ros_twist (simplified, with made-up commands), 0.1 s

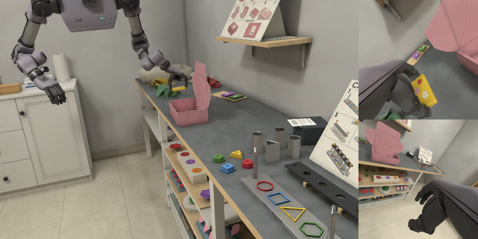R 280 -235 973, 3 19 -98, 81 57 14, 47, tips 15 16 124, 23 77 125, 5 78 125, -14 78 122, -35 78 109. L 149 426 909, -7 4 -100, -8 -100 -3, 76, tips 15 -2 125, 25 -92 126, 5 -93 125, -12 -43 56, -28 -40 51. Base. Camera 1799 -161 1318, -89 31 -33, 36 93 -8

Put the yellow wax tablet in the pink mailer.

right_twist: {linear: {x: 0.000, y: 0.000, z: 0.000}, angular: {x: 0.00, y: 0.00, z: 0.00}}
right_gripper: {position: 0.047}
right_thumb: {thumb_x: 0.000, thumb_y: 0.000, thumb_z: 0.000}
right_index: {index_x: 0.000, index_y: 0.000, index_z: 0.000}
right_middle: {middle_x: 0.000, middle_y: 0.000, middle_z: 0.000}
right_ring: {ring_x: 0.000, ring_y: 0.000, ring_z: 0.000}
right_little: {little_x: 0.000, little_y: 0.000, little_z: 0.000}
left_twist: {linear: {x: 0.289, y: -0.065, z: -0.002}, angular: {x: 0.03, y: 0.01, z: -0.22}}
left_gripper: {position: 0.061}
left_thumb: {thumb_x: 0.000, thumb_y: 0.000, thumb_z: 0.000}
left_index: {index_x: 0.000, index_y: 0.000, index_z: 0.000}
left_middle: {middle_x: 0.000, middle_y: 0.000, middle_z: 0.000}
left_ring: {ring_x: 0.000, ring_y: 0.000, ring_z: 0.000}
left_little: {little_x: 0.000, little_y: 0.000, little_z: 0.000}
cmd_vel: {linear: {x: 0.000, y: 0.000}, angular: {z: 0.00}}
